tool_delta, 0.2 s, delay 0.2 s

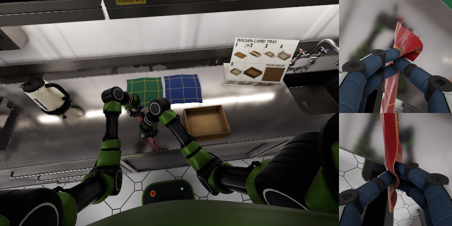R -99 783 298, 0 100 0, 82 0 57, 0, tips 0 -8 144, 12 2 146, -12 2 145. L -192 784 432, 0 100 -1, 82 0 57, 0, tips 0 7 146, 12 -4 147, -12 -3 146. Base. Camera 928, 0 88 48, 100 0 0

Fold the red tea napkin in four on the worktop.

R496496498500499482501t500527483i500479488m500479488 L496470498500500482501t500469480i500526485m500522487 B500500500
